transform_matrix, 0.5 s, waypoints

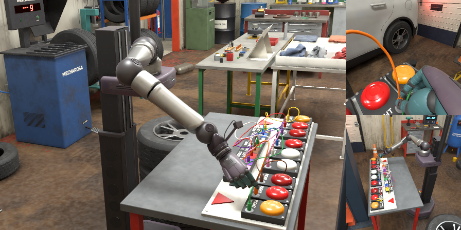R 637 -380 76, 53 31 -79, 51 -86 0, 0, tips 15 39 125, 17 56 126, 6 44 66, -10 41 58, -21 40 53. Base. Camera 877 -1640 764, -37 87 -33, 92 38 -2
matrix: 0.678 0.507 0.533 0.637 0.401 -0.862 0.310 -0.380 0.617 0.004 -0.787 0.076; gripper: 0.000; thumb: 0.015 0.039 0.125; index: 0.017 0.056 0.126; middle: 0.006 0.044 0.066; ring: -0.010 0.041 0.058; little: -0.021 0.040 0.053
base: 0.000 0.000 0.000

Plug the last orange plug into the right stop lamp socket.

matrix: 0.668 0.506 0.545 0.635 0.415 -0.862 0.292 -0.378 0.617 0.031 -0.786 0.066; thumb: 0.017 0.056 0.119; index: 0.019 0.039 0.119; middle: 0.006 0.045 0.063; ring: -0.011 0.043 0.056; little: -0.022 0.042 0.051
base: 0.000 0.000 -0.001
